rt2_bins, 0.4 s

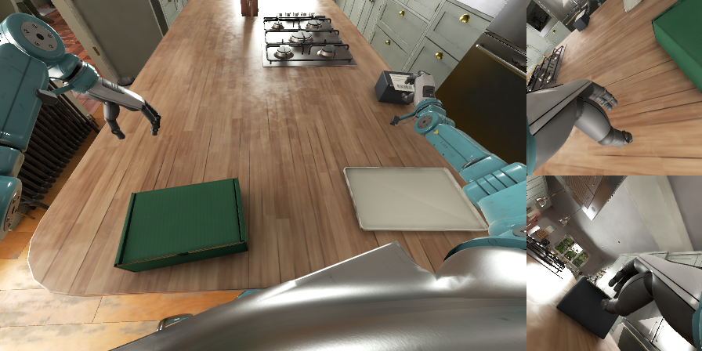R 581 -716 1003, 74 -42 -53, 46 -26 85, 28, tips 15 25 124, 21 69 125, 4 68 126. L 598 177 1034, -4 20 -98, -17 96 21, 60, tips 15 -9 125, 21 -84 125, 4 -85 126. Base. Head -18 55. Camera 126 -22 1382, 55 -18 -82, -31 -95 0

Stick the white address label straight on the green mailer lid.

0 129 128 128 128 128 128 194 128 131 128 128 126 128 128 124 128 128 128 128 128 128 128 95 128 128 128 128 128 128 128 128 128 128 128 128 128 128
